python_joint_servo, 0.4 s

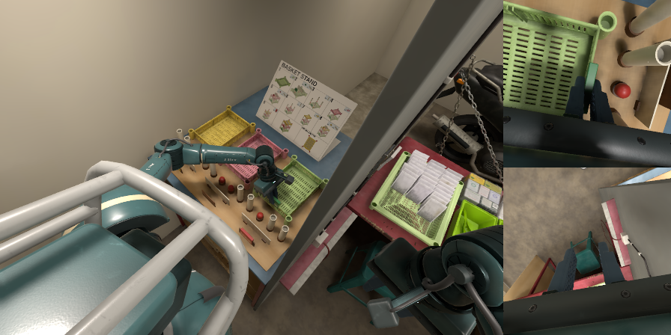R joints 132 41 -93 104 -52 106 -113, 359 -162 471, 0 0 -100, 0 100 0, 32. L joints 51 47 -61 90 -100 75 -47, 495 206 81, 5 -35 -94, -99 -15 0, 9. Torso joints 467. Base. Camera 140 -69 897, 37 44 -82, 81 -59 5
right.servo_j([2.302, 0.720, -1.621, 1.811, -0.916, 1.847, -1.971])
right.gripper.move(0.032)
left.servo_j([0.896, 0.814, -1.059, 1.566, -1.752, 1.303, -0.820])
left.gripper.move(0.009)
torso.move(0.467)
base.move(0.000, 0.000, 0.000)

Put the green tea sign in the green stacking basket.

left.servo_j([0.881, 0.806, -1.066, 1.548, -1.762, 1.282, -0.832])
left.gripper.move(0.000)
